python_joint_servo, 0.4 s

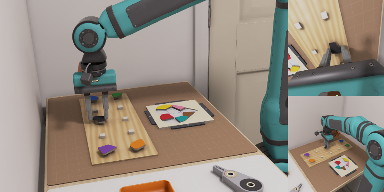R joints 32 -7 119 0 68 83, 485 -261 28, 1 0 -100, 91 -42 0, 32. Camera 895 640 457, -49 -79 -36, -84 54 -5
arm.servo_j([0.554, -0.128, 2.078, 0.005, 1.186, 1.451])
arm.gripper.move(0.032)

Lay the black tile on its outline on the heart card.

arm.servo_j([0.557, -0.146, 2.070, 0.005, 1.214, 1.422])
arm.gripper.move(0.029)
